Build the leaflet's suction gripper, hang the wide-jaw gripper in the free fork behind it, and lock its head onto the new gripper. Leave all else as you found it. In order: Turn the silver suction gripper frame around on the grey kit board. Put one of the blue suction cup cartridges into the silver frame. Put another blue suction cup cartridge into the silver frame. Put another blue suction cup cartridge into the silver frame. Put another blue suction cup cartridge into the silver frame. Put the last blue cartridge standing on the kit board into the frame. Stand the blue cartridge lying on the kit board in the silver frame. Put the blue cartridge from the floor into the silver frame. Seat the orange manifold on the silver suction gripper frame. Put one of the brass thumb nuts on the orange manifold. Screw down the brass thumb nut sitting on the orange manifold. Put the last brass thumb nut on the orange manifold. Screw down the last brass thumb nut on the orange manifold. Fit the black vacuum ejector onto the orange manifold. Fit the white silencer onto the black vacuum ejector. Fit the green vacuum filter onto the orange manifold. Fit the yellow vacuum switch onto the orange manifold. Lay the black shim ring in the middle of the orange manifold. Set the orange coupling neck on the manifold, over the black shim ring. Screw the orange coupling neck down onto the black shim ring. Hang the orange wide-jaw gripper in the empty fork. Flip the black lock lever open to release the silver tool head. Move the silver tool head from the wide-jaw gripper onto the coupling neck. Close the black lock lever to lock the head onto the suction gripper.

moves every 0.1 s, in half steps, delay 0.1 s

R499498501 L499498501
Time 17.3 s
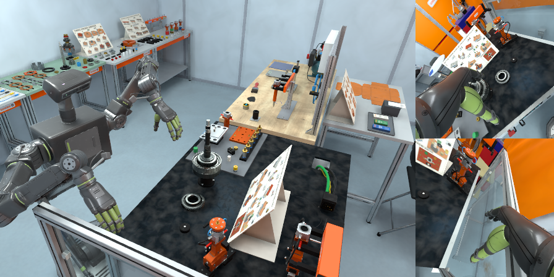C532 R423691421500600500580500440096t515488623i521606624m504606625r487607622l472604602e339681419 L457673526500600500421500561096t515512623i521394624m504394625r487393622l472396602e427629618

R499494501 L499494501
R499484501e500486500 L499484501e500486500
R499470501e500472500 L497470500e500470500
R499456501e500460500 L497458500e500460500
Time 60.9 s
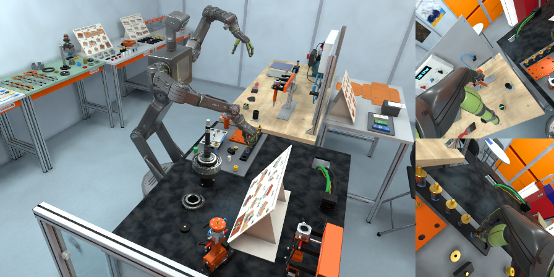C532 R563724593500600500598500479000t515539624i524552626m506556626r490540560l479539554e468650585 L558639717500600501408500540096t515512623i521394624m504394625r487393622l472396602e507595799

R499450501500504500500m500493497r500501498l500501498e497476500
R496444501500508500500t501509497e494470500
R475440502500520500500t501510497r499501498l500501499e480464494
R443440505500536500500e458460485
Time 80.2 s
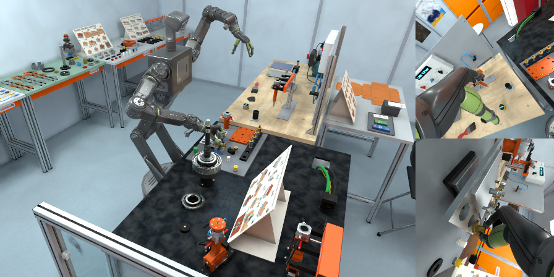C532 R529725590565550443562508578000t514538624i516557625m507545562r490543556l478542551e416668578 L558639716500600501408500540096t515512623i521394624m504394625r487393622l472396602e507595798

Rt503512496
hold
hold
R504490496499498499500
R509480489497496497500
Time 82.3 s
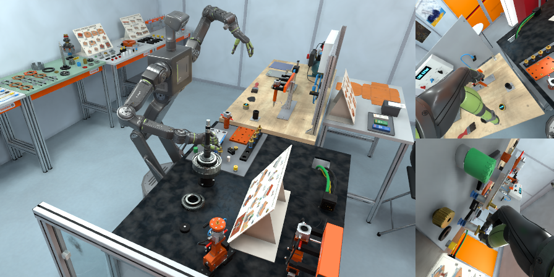C532 R522723576586525456544508589000t515538624i516557625m507545562r490543556l478542551e400686589 L558639716500600501408500540096t515512623i521394624m504394625r487393622l472396602e507595798

hold
hold
hold
R499498501
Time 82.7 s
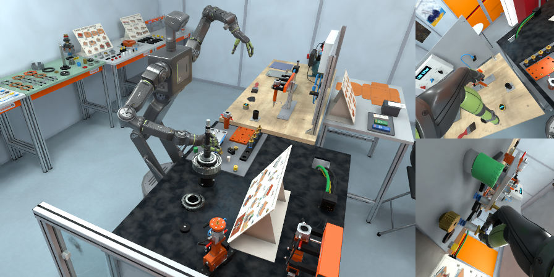C532 R522726576586525455544508589000t515538624i516557625m507545562r490543556l478542551e401687589 L558639716500600501408500540096t515512623i521394624m504394625r487393622l472396602e507595798

hold
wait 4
R501498501
hold
hold
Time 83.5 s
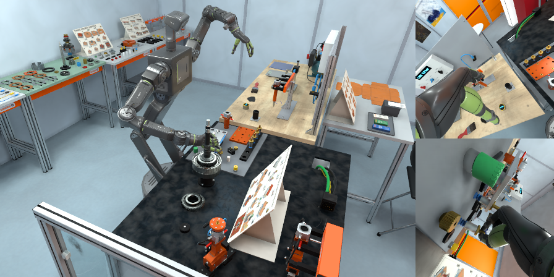C532 R522726576586525455544508589000t515538624i516557625m507545562r490543556l478542551e401687589 L558639716500600501408500540096t515512623i521394624m504394625r487393622l472396602e507595798

hold
R499500501
R499502501
R499504501t503511497
R499496501
R499496501
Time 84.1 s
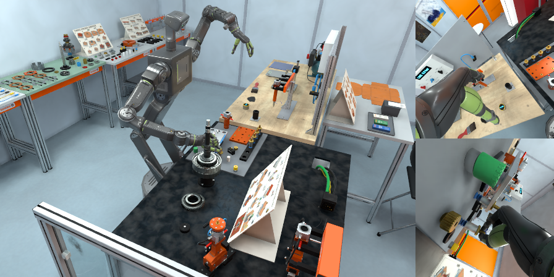C532 R522726576586524455544508589000t515537624i516557625m507545562r490543556l478542551e401688590 L558639717500600501408500540096t515512623i521394624m504394625r487393622l472396602e507595798

hold
hold
hold
Rt503513496
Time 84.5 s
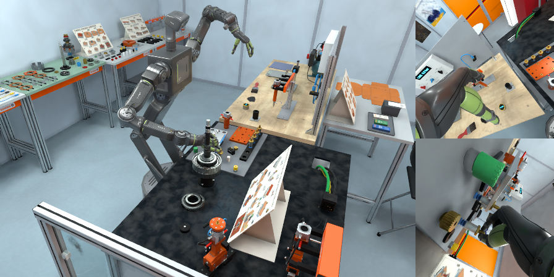C532 R522726575586525455544508589000t515537624i516556625m507545562r490543556l478542551e401687589 L558639716500600501408500540096t515512623i521394624m504394625r487393622l472396602e507595798

Rt501507498i501493498
Rt500501500i500499500
Rt500498500i500502500
Rt501496500i500504500
Rt500492499i499508499m500500502r500499502l500499501
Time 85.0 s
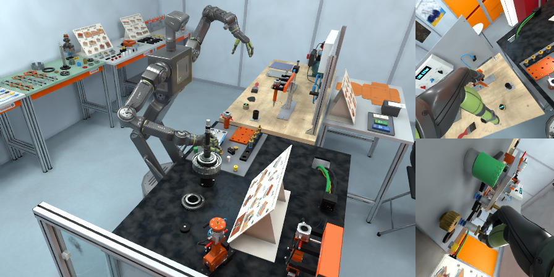C532 R522726575586525455544508589001t515536625i516557626m507545562r490543556l478542551e401687589 L558639716500600501408500540096t515512623i521394624m504394625r487393622l472396602e507595798

Rt500493500m500500504r500498504l500498504
Rm499498508r500497505l501497504
Rt500499500m499499504r500499506l501499505
Rm500498505
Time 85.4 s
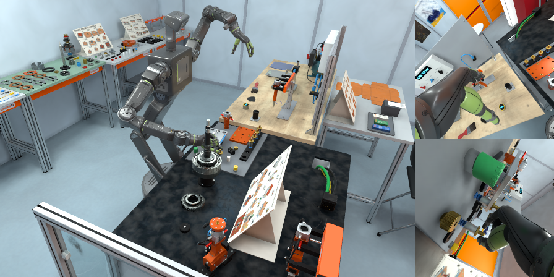C532 R522726575586525455544508589011t515528624i515565625m507545567r490541560l478540554e401687589 L558639716500600501408500540096t515512623i521394624m504394625r487393622l472396602e507595798

Rm500499504r500501503l500500503
R500496503r500500502
Rm500500502r500500502l500500502
R499490501m500501502
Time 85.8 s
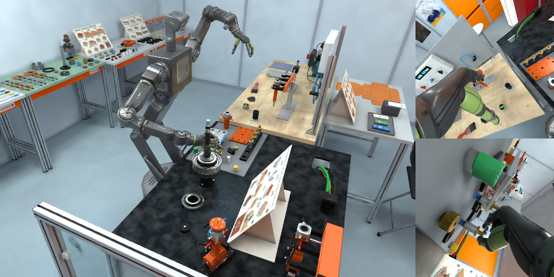C532 R522726576586525455544508589010t515529624i515566625m506542572r490541564l478539558e401687589 L558639716500600501408500540096t515512623i521394624m504394625r487393622l472396602e507595798

R499478501r500499501
R499466501
R499454501
R500448503
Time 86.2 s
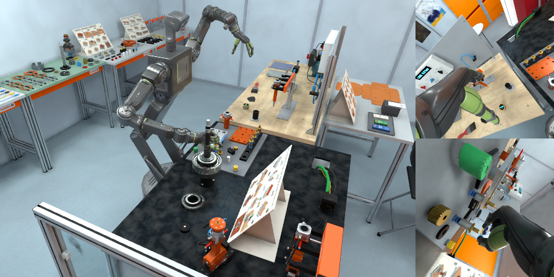C532 R522721575586525455544508589011t515529624i515566625m506543574r490540566l478540559e400684588 L558639716500600501408500540096t515512623i521394624m504394625r487393622l472396602e507595798

R500450503
R499464504
R500482503
hold
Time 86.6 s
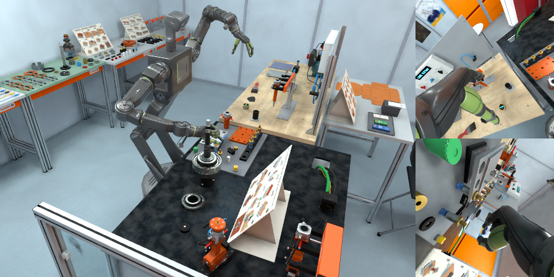C532 R522712576586525455544508589011t515529624i515566625m506543574r490540566l478540559e400676585 L558639716500600501408500540096t515512623i521394624m504394625r487393622l472396602e507595798

hold
R499498501
hold
R500496503
R504494501504504499500
R507492499509506497500
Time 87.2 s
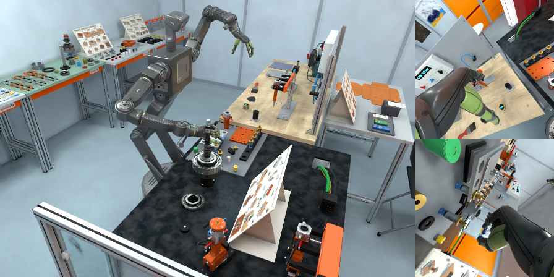C532 R523712576586525455544508589011t515529624i515566625m506543574r490540566l478540559e400676585 L558639716500600501408500540096t515512623i521394624m504394625r487393622l472396602e507595798

R511490497511508497500
R516488496516510499500
R518486496520514497500
R520484495523516497500
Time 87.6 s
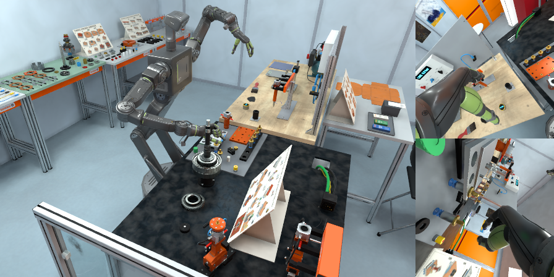C532 R525711575584527453549501587011t515529624i515566625m506543574r490540566l478540559e401676584 L558639716500600501408500540096t515512623i521394624m504394625r487393622l472396602e507595798

R521484493525516498500
R523484492527518499500
R524486490530520499500
R524486490531522500500
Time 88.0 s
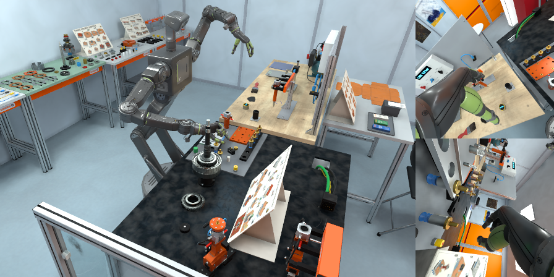C532 R530708572578536449560483578011t515529624i515566625m506543574r490540566l478540559e405676583 L558639716500600501408500540096t515512623i521394624m504394625r487393622l472396602e507595798

R523490492534522503500
R521492493537524503500e527492490
R518494493537524506500e524498493
R516498496537524509500e526492492
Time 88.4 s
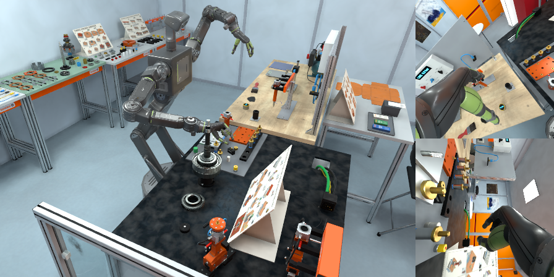C532 R535707570569550447572465560011t515529624i515566625m506543574r490540566l478540559e411674581 L558639716500600501408500540096t515512623i521394624m504394625r487393622l472396602e507595798

R511498494538524510500e524484490
R509500497538524510500e524482490
R504504499537526515500e524480490
R500504500535526516500
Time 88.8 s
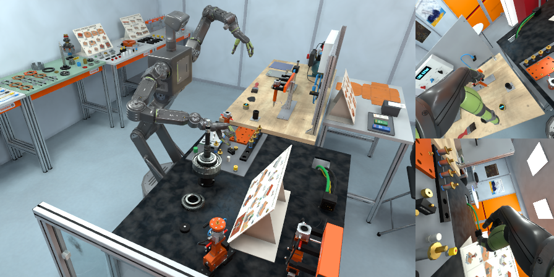C532 R538708569555569453583457535011t515529624i515566625m506543574r490540566l478540559e416671579 L558639716500600501408500540096t515512623i521394624m504394625r487393622l472396602e507595799

R496504501535524516500e521480493
R491506503534524517500e520470492
R487504504529524519500e518472493
R483504505528522520500e514476495
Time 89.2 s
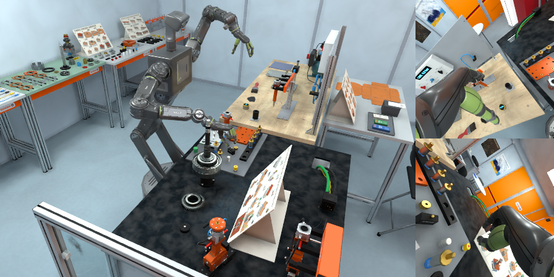C532 R537710569540584464591461511011t515529624i515566625m506543574r490540566l478540559e421667577 L558639716500600501408500540096t515512623i521394624m504394625r487393622l472396602e507595799

R480504508527520519500e513478496
R479502507525520517500e510476496
R477500508524520519500e510474496
R476498510521518519500e509480497
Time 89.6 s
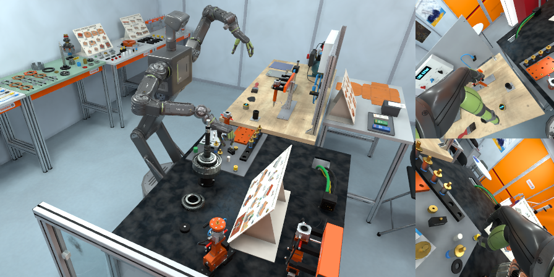C532 R532712571521596480596476487011t515529624i515566625m506543574r490540566l478540559e423661576 L558639716500600501408500540096t515512623i521394624m504394625r487393622l472396602e507595799

R476498510518516516500e506478497
R479498510517514514500e504482499
R482496507514512512500e504486499
R483496508511510511500e504486499
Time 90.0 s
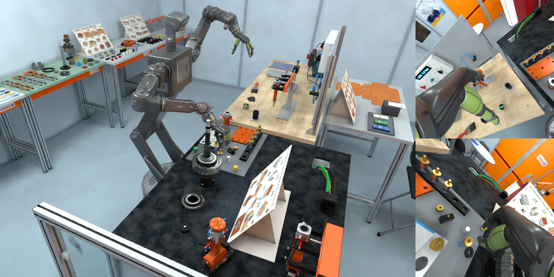C532 R527713573507599492596491472011t515529624i515566625m506543574r490540566l478540559e424657575 L558639716500600501408500540096t515512623i521394624m504394625r487393622l472396602e507595799

R486496505508508509500e501488499
R489496506506504506500
R493498504504502504500
R497496503
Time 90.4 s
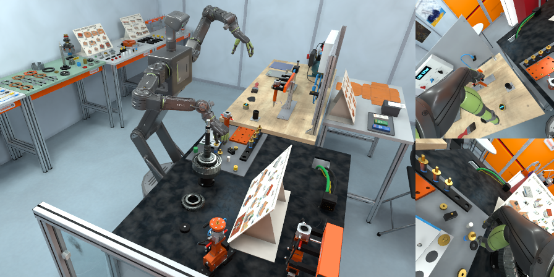C532 R524713574501600499594499466011t515529624i515566625m506543574r490540566l478540559e424655575 L558639716500600501408500540096t515512623i521394624m504394625r487393622l472396602e507595799

R499496501
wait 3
Rt500497501i500503501m500500502
Rt499488502i501514503m499502516
Rt500474502i504526502m498514536
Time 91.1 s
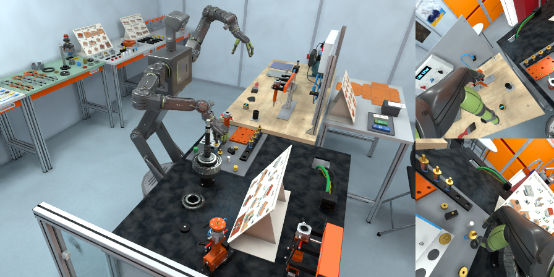C532 R523713574500600500594500466012t515528624i515567625m506543574r490540566l478540559e424655575 L558639716500600501408500540096t515512623i521394624m504394625r487393622l472396602e507595799

Rt500466499i507532499m497543546
Rt501472496i506525496m500553533
Ri505513497m502543514
Rt500494498m502526501
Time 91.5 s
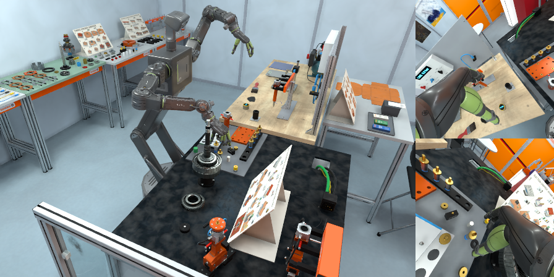C532 R523713574500600500594500466082t515494625i521601626m504581624r490540566l478540559e424655575 L558639716500600501408500540096t515512623i521394624m504394625r487393622l472396602e507595799

Rm501512499
hold
Rt500504501i500498501m500498500
R499506504t500517501i500488501m500488500
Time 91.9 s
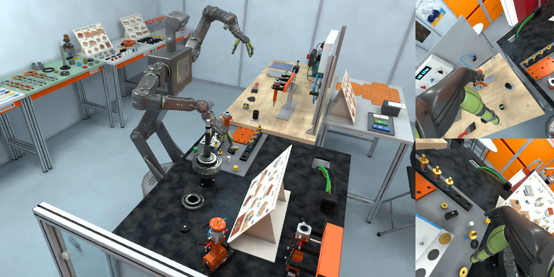C532 R523713574500600500594500466096t515488623i524605624m506606625r490540566l478540559e424655575 L558639716500600501408500540096t515512623i521394624m504394625r487393622l472396602e507595799

R499516504500502500500t500516501m500488500
R497516503t500512500i500489500m500488500
Rt500512500i500490500m500488500
Rt500514500i500489500m500488500
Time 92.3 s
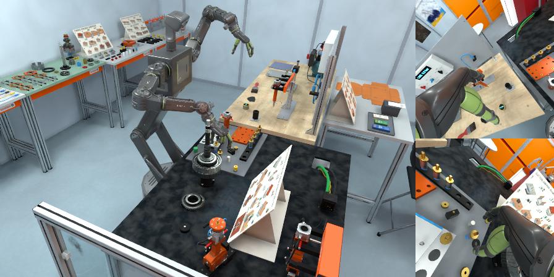C532 R523715574500600500594500465073t515505624i524592626m506593625r490540566l478540559e425655575 L558639716500600501408500540096t515512623i521394624m504394625r487393622l472396602e507595799

Rt500514500i500490500m500488500
Rt500511500i500490500m500488500
Rt500509500i500488500m500488500
Rt500509500i500488500m500488500
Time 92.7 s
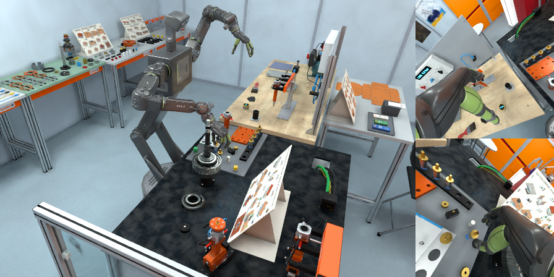C532 R523716574500600500594500465046t515519624i523581626m506580625r490540566l478540559e425655575 L558639716500600501408500540096t515512623i521394624m504394625r487393622l472396602e507595799

Rt500499500i500498500m500499500
Rt500505499i500496499m500497499r500500499
Rt500500499m500499500r500500501
Rt500506499i500494499m500496499r500500499
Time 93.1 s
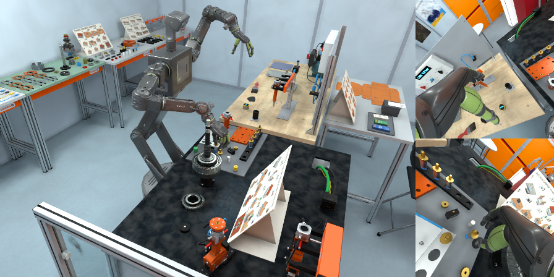C532 R523715574500600500594500465029t515526624i524570626m506570625r490540566l478540559e425655575 L558639716500600501408500540096t515512623i521394624m504394625r487393622l472396602e507595799

Rt501508498i500494499m500495499r500500497l501500498
Rt501511497i499494499m500494498
R500502503t500498501i500500501m500500501r500500501l500499501
R501514501499500499500t499496502i500502501m500501501
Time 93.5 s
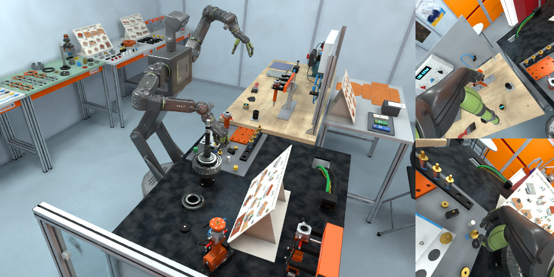C532 R523715574500600500594500465013t516535622i523563624m506564624r490540563l479540558e425655575 L558639716500600501408500540096t515512623i521394624m504394625r487393622l472396602e507595799

R500526500t499494502i501501501m501501501l500500502
R499530501t500499500i500499500m500499500
R500528503t500501500i500498500
R500522503t500503500
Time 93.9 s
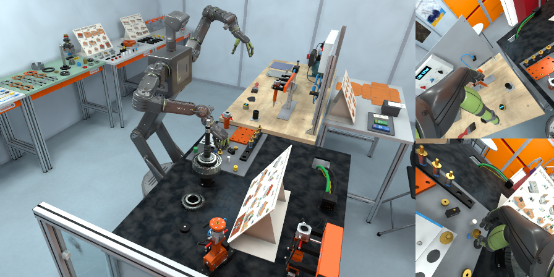C532 R523720574500600500594500465019t515530624i524564625m506564625r490540566l478539560e425657575 L558639716500600501408500540096t515512623i521394624m504394625r487393622l472396602e507595799

R499514501499498501500t501507499i500497499m500498499r500500498l500500498
Rt500500501i501500500m500499500r500500501l501500500
R499500501t500498501i500501501r500500501
Rt499500501i500498501m500499501l500500501
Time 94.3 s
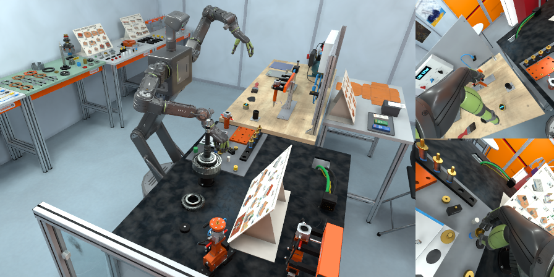C532 R524724574500600500594500466012t516535624i524561625m506563624r490540565l478539559e426658575 L558639716500600501408500540096t515512623i521394624m504394625r487393622l472396602e507595799

Rt500505500i500495500m500496501
Rt500506500i500493500
Rt500506500i500493500m500495500
Rt500505500i500493500m500494500
